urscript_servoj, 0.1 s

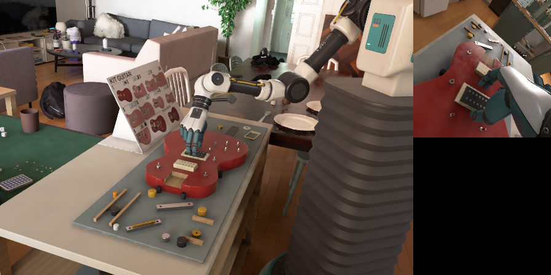R joints 31 4 69 33 -77 -54, 565 -174 80, 0 0 -100, 62 79 0, 55, tips 15 12 125, 23 82 126, 7 82 126, -10 40 63, -22 39 56. Torso joints 444. Base. Camera 935 873 604, -33 -86 -40, -94 32 9
servoj([0.5345, 0.0623, 1.1982, 0.5740, -1.3417, -0.9459])
rq_move(108)
set_thumb([0.015, 0.012, 0.125])
set_index([0.023, 0.082, 0.126])
set_middle([0.007, 0.082, 0.126])
set_ring([-0.010, 0.040, 0.063])
set_little([-0.022, 0.039, 0.056])
set_torso([0.444])
set_base([0.000, 0.000, 0.0000])

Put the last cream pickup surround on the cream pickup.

servoj([0.5127, 0.0888, 1.2887, 0.6099, -1.4247, -0.9499])
rq_move(106)
set_thumb([0.015, 0.011, 0.125])
set_middle([0.007, 0.083, 0.126])
set_ring([-0.010, 0.040, 0.064])
set_little([-0.021, 0.039, 0.058])
set_base([0.000, 0.000, 0.0001])
